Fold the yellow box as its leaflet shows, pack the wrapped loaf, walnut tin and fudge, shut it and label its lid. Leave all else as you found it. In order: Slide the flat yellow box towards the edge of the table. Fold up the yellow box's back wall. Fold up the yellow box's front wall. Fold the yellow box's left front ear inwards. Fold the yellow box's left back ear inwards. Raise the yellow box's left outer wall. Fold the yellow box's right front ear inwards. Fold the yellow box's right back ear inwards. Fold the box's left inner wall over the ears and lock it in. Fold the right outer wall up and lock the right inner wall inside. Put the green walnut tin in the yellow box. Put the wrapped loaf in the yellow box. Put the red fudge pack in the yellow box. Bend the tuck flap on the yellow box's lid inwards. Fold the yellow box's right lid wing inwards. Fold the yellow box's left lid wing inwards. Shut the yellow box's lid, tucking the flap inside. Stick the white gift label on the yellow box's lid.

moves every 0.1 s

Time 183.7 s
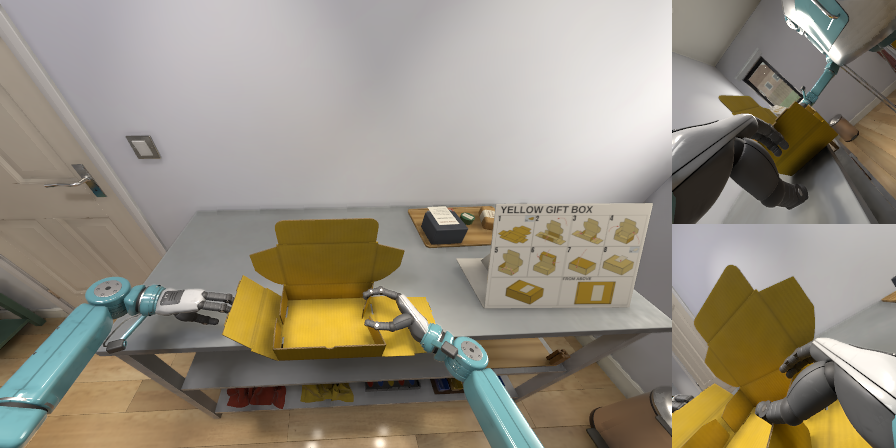C540 R521629322401513505503485599056t524515625i521585625m506586625e575614227 L433628319557581512419558494056t515489624i521417625m504417625e392595247

L529480504504501488500
L531483505504501487500
L533485505504501488500m499499501
L534488505504501488500
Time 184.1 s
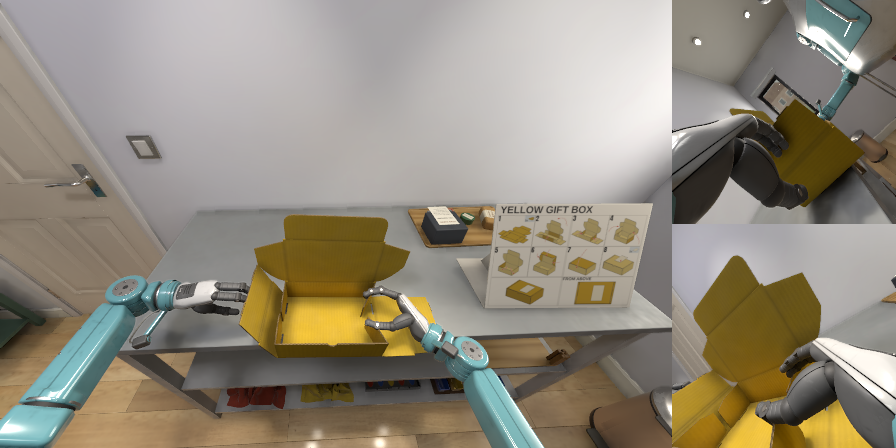C540 R521629322401513505503484599057t524514625i521585625m506588625e575614227 L446620321571569516430572499055t515489624i521417625m504419625e398599247

L536491505504501489500
R500509497499499500500 L535494504504501491500
L532499503505501494500m500496500
L527507502505501497500m501496500
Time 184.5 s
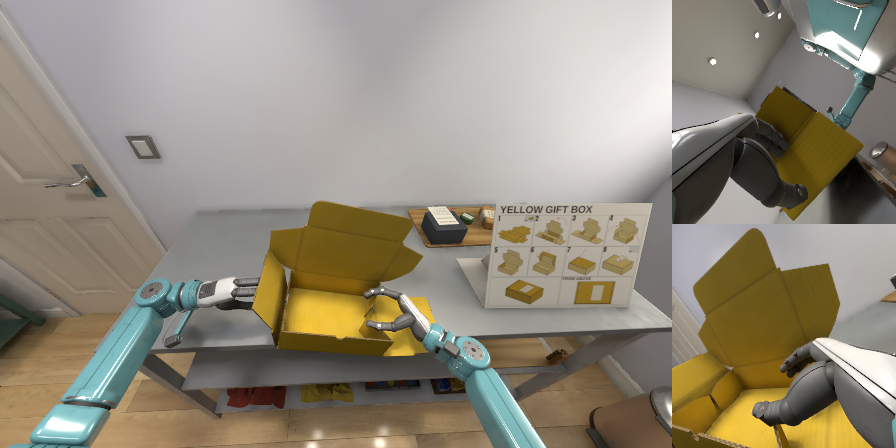C540 R522629322401513504502485599060t527512625i521585625m505587625e576614227 L459617323579558519440580504056t515489624i521416625m503420625e405604249

L522515502505501500500m501495500
L520521502504500506500i500502501
L520522502505498515500i500504501m501493501
L521522501504496524500i500506501m502492501e492499493
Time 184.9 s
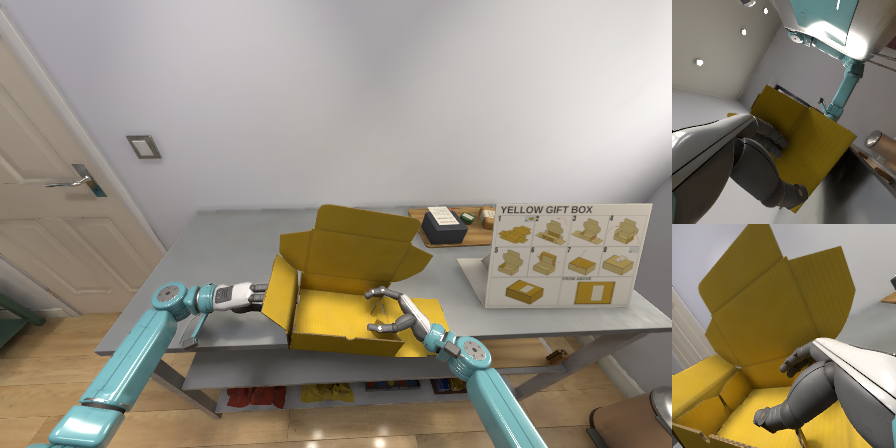C540 R522629322401514504502485599065t522507625i521585625m505587625e577614227 L465623324573564525432573508059t515489624i520410625m503419626e409606249

R497508499t494504500i500498500m499497500 L521521501503494531500i500508501
Rt494506500 L516514502503494528500i501506500m502494500
hold
Rt494504500 Li501499500m502493500
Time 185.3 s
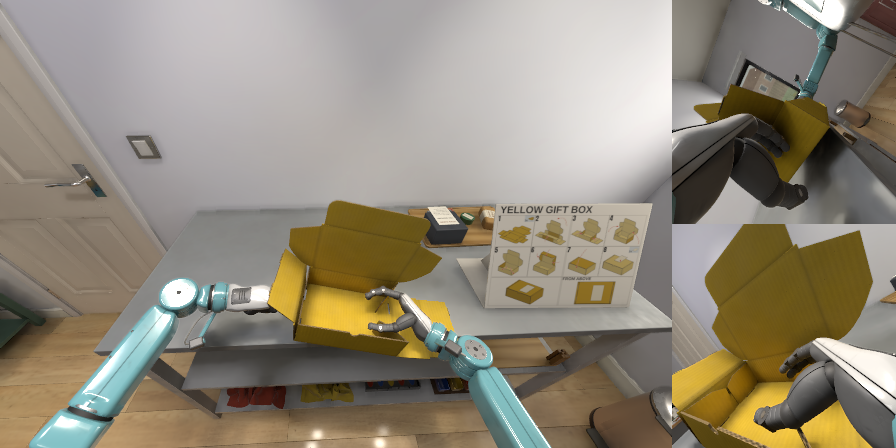C540 R523629322401515504502486599062t522509625i521584625m505586625e578614227 L467628325551580532415553504053t515489624i521421626m504419626e405604246

L506504499500501504500i500497500
Rt493501500i500501500 L506503499i500496500
Li500496500m502491500
Li500495500
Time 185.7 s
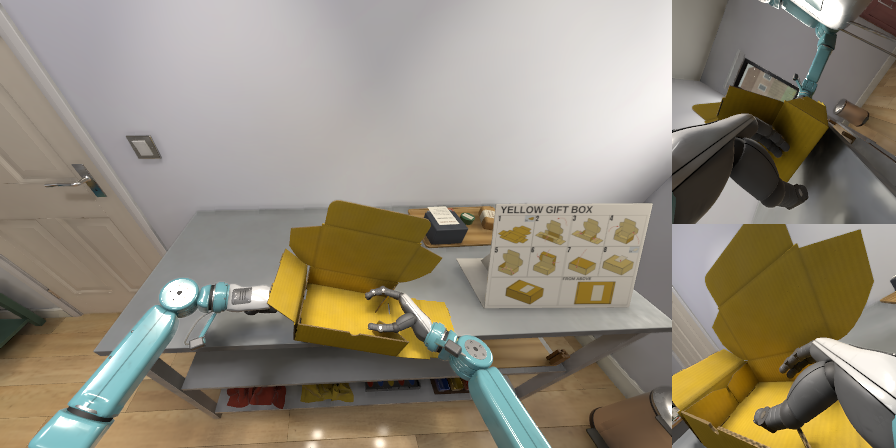C540 R523629322401516504502486599063t522507624i521584625m505586625e578614227 L467628325550580532415552504054t515489624i521420626m504419626e405604246

Lm502491500
Rt494502500m499499500 L504504500i500494499
Ri500501500 L498506504499504502500m503491499
Rt494501500 L492508508498506502500i499494499m503491499
L488508511497507501500i499495500
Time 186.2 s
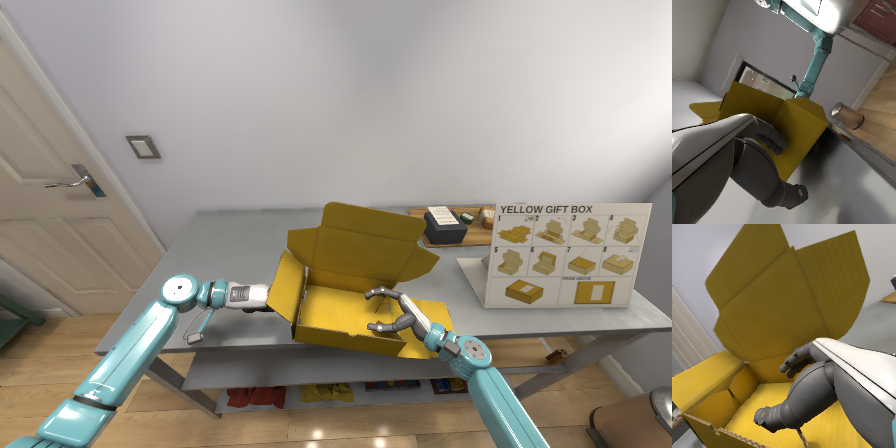C540 R522629322401515504502486599063t522508625i521585625m505586625e577614227 L465630327551581528415552507058t515489624i521414625m506416625e405603249

L486506511497506501500i500500501
L484506510497505501500i500503501m500494501
L481507508496504501500m500497500
L477508505495503501500i500502500m499500501
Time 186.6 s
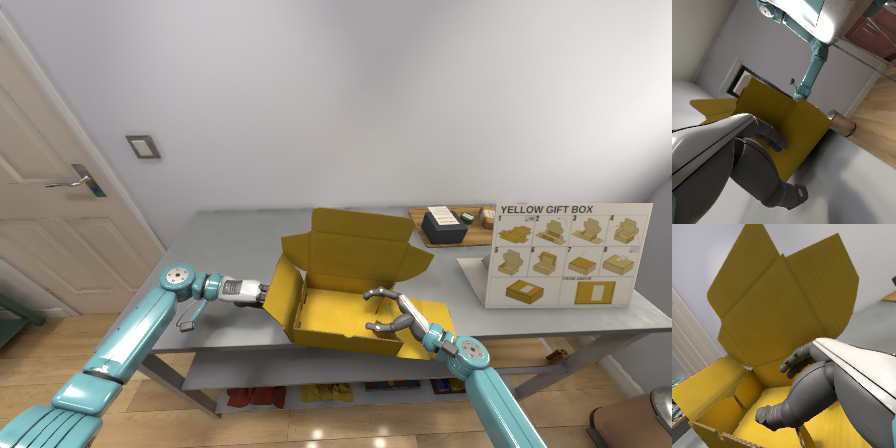C540 R521629322401515504502486599061t521510625i521585625m505586625e576614227 L458633330553582520415552511060t515489624i521416626m507411625e405600256

L474509503494501502500m499502500
L473510501493500503500m499503501
L470510500493499503500m498504500
L466508500494498503500m498504500
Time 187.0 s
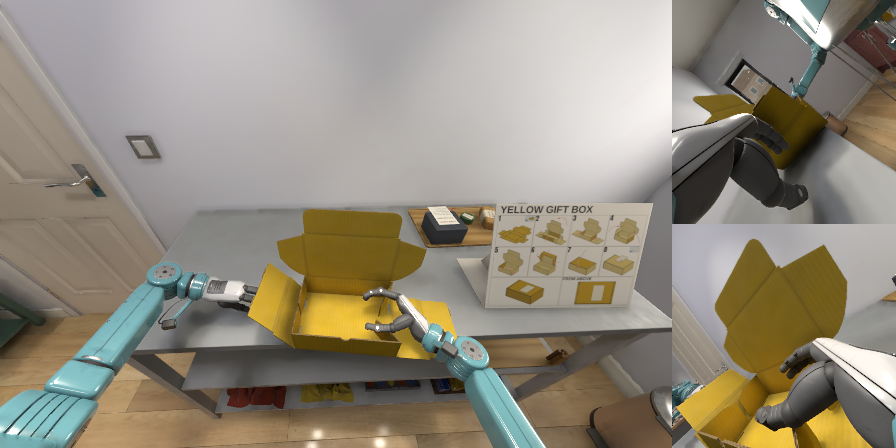C540 R521629322401514504502485599060t520510625i521585625m504586625e576614227 L445637330551585512414550505058t515489624i521417625m505414626e403596260

L462506501494498504500
L460506501494498505500
L466505501495498504500m500501500
L481503500
